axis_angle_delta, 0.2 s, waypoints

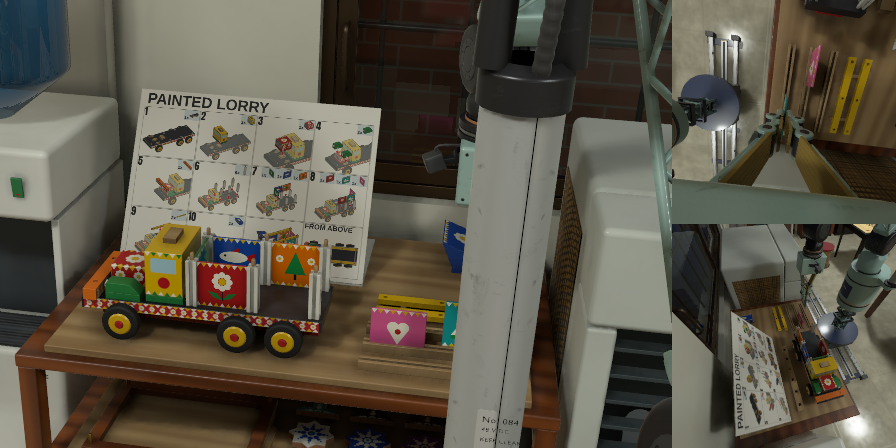R 599 205 135, 1 0 -100, 100 0 1, 3. Camera -606 243 756, 91 12 -40, 15 -99 4

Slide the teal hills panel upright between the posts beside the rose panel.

position: -0.2 4.0 2.7; rotation: -0.42 0.90 0.11 0.6; gripper: 0.0
